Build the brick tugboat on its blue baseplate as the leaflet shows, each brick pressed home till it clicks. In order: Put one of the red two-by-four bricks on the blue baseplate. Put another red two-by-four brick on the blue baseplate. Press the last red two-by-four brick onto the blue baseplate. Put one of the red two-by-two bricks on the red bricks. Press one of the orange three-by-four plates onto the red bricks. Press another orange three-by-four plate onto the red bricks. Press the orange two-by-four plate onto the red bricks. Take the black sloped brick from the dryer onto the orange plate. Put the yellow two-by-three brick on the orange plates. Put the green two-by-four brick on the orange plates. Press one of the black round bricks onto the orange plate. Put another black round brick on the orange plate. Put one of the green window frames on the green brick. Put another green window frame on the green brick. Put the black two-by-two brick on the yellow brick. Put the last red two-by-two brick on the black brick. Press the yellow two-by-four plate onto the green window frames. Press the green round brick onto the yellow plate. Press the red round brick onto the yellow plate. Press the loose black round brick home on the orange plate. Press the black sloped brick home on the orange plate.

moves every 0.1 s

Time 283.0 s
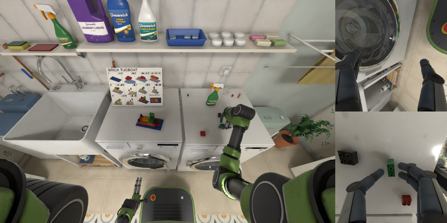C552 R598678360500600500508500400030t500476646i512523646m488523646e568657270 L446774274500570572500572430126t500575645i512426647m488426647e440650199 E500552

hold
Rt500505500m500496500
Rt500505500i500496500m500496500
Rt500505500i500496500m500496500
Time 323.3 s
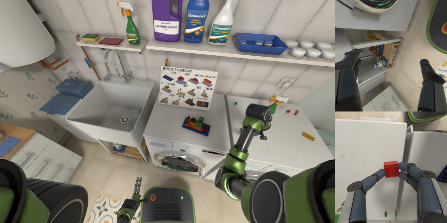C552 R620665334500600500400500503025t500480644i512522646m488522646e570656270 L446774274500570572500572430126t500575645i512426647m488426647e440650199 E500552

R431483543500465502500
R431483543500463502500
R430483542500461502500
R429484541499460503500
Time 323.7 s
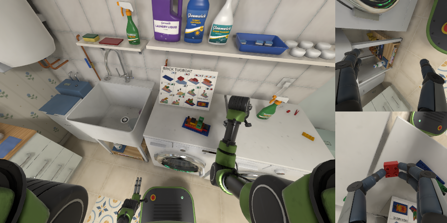C552 R597660348499600499408498461025t500480644i512522646m488522646e565656275 L446774274500570572500572430126t500575645i512426647m488426647e440650199 E500552

R428485538499460503500
R426486536499461503500t500524490
R424488531500463502500
R423490526500466502500
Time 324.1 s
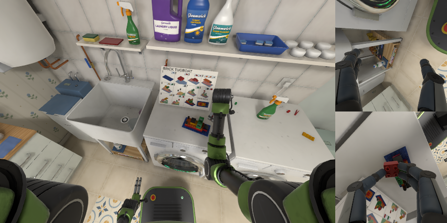C552 R572655360498600496435495424025t500480644i512522646m488522646e559653282 L446774273500570572500572430126t500575645i512426647m488426647e440650199 E500552

R425495519500470502500
R431502514499476501500
R446513509500484501500
R463521506500491501500
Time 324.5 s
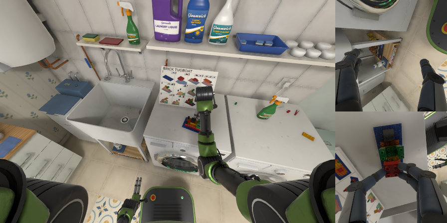C552 R550657365499600494457494410025t500480644i512522646m488522646e552652285 L446774273500570572500572430126t500575645i512426647m488426647e440650199 E500552

R480518503
R492510500
hold
hold
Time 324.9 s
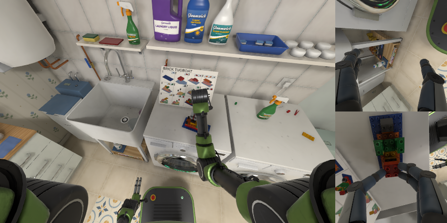C552 R546661366498600494459494409025t500480644i512522646m488522646e550653283 L446774273500570572500572430126t500575645i512426647m488426647e440650199 E500552

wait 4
R501499499
hold
hold
R500506498
R500511498500500499500
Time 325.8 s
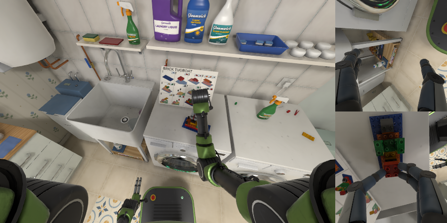C552 R546661366498600494459494409025t500480644i512522646m488522646e550653283 L446774273500570572500572430126t500575645i512426647m488426647e440650199 E500552

R499512497
hold
hold
hold
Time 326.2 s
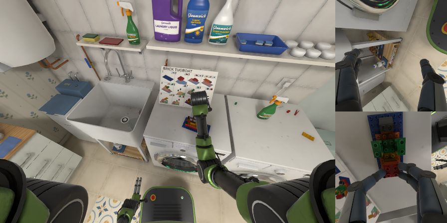C552 R546664366499600494459494409025t500480644i512522646m488522646e550653281 L446774273500570572500572430126t500575645i512426647m488426647e440650199 E500552

hold
R500499499500499501500t500523491i500476490m500476490
R500500500
R500501500
R501502500
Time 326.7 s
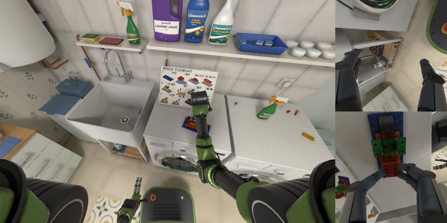C552 R546664366498600494459494409025t500479645i512521646m488521646e550653281 L446774273500570572500572430126t500575645i512426647m488426647e440650199 E500552

R501504499t500525490i500478491m500478491
R501505499
R500507498
R500510499
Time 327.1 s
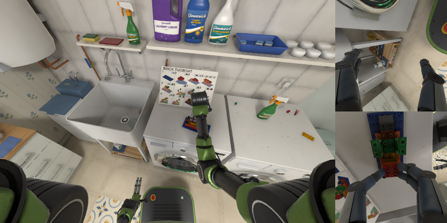C552 R546665366498600495459494409025t500479645i512521645m488521645e551654281 L446774274500569572500572431126t500575645i512426647m488426647e440650199 E500552

R500512499
R501512499499500500500
R501512499
Rt500527488i500480493m500480493
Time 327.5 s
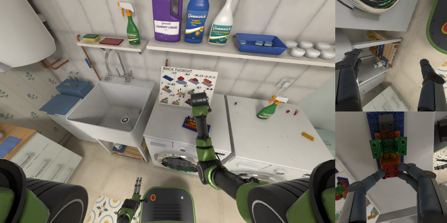C552 R546666367498600495459495409025t500479644i512522645m488521645e551654281 L446774274500569572500572431126t500575645i512426647m488426647e440651200 E500552

R501508499
R501505499
R501502499
R500500498
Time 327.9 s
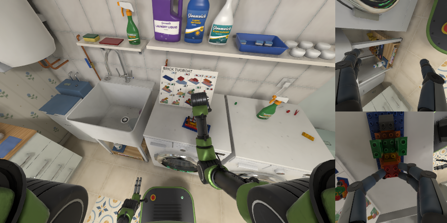C552 R546666366498600494459494409025t500480644i512522646m488522646e551654281 L446774274500569572500572431126t500575645i512426647m488426647e440650199 E500552

R500500498
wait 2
R500500499t500520492i500483495m500484495
R501499499t500507498i500494499m500494499
Rt500499500i500501500m500501500
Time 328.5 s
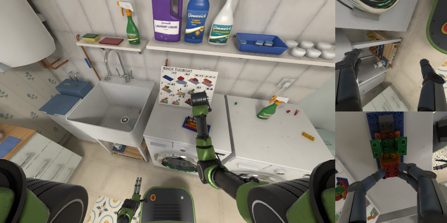C552 R546666366498600494459493409027t500479644i512523646m488523646e551654280 L446774274500570572500572430126t500575645i512426647m488426647e440650199 E500552

R501498499t500498500i500502500m500502500
R500496499t500497500i500503500m500503500
R500491499t500497500i500503500m500503500
R500484499
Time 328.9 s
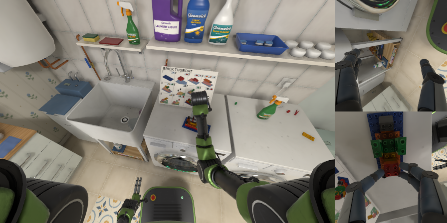C552 R546664366498600494459493409033t500476644i512526646m488526646e550653281 L446774273500570572500572430126t500575645i512426647m488426647e440650199 E500552

R500478499t500497500i500501500m500501500
R500473499t500497501i500501500m500501500
R500471499t500497501
R500478499t500497501
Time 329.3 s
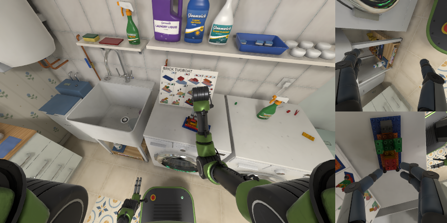C552 R546656366498600494459494409038t500473645i512527646m488527646e550652285 L446774273500570572500572430126t500575645i512426647m488426647e440650199 E500552

hold
hold
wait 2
Rt500497501i500503501m500503501
Rt500486503i500514503m500514503
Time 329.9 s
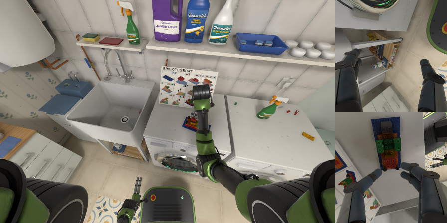C552 R546654366498600494459493409042t500470646i512529647m488529647e550651286 L446774273500570572500572430126t500575645i512426647m488426647e440650199 E500552

Rt500470503i500525503m500525503
Rt500462500i500538500m500538500
Rt500470498i500535497m500535497
Rt500480496
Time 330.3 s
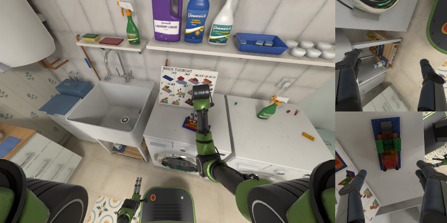C552 R546654366498600494459493409119t500432647i512568648m488568648e550651286 L446774273500570572500572430126t500575645i512426647m488426647e440650199 E500552

hold
Ri500503499
hold
B499498504
